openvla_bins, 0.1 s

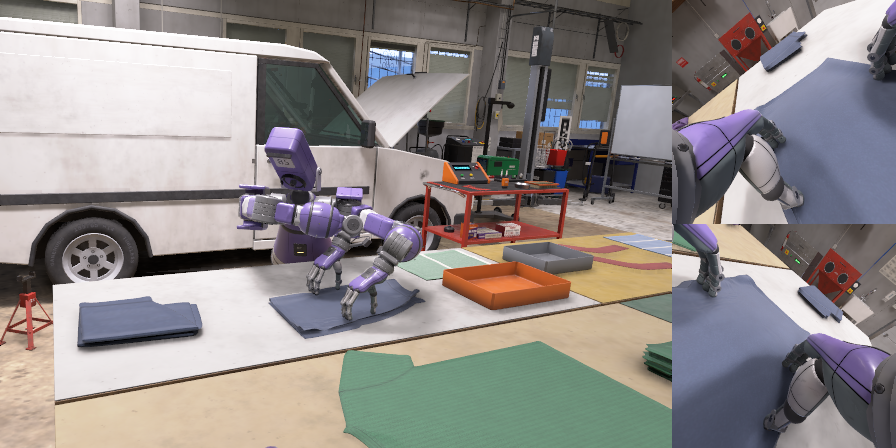R -29 210 1770, -6 97 22, -78 9 -62, 75, tips 15 2 125, 21 92 125, 4 92 125, -12 93 122. L 69 256 1584, -5 97 22, 89 -5 45, 76, tips 14 -2 124, 21 -92 126, 4 -92 125, -13 -92 122. Base. Camera 615, 5 -97 -22

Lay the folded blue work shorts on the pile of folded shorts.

128 130 128 128 128 128 200 128 128 128 128 128 128 128 128 128 128 128 128 128 130 129 128 128 128 200 128 128 128 128 128 128 128 128 128 128 128 128 128 128 128
